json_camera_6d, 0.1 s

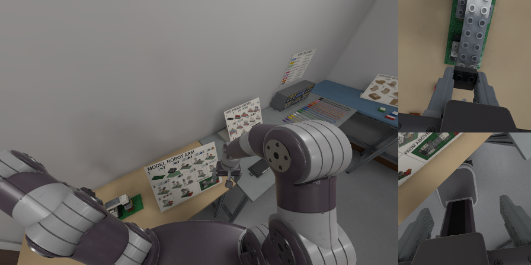R 124 225 637, 0 72 69, 100 -1 1, 94. L -496 360 650, 16 65 74, 49 60 -63, 30. Base. Camera 872, 0 -72 -69
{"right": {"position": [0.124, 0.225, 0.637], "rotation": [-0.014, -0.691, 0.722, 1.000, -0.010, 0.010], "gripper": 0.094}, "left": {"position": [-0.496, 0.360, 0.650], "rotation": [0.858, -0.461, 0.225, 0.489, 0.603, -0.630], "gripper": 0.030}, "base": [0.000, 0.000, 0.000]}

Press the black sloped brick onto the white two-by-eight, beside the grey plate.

{"right": {"position": [0.123, 0.225, 0.637], "rotation": [-0.014, -0.692, 0.722, 1.000, -0.009, 0.011], "gripper": 0.094}, "left": {"position": [-0.496, 0.361, 0.649], "rotation": [0.858, -0.462, 0.225, 0.490, 0.603, -0.630], "gripper": 0.021}, "base": [0.000, 0.000, 0.000]}
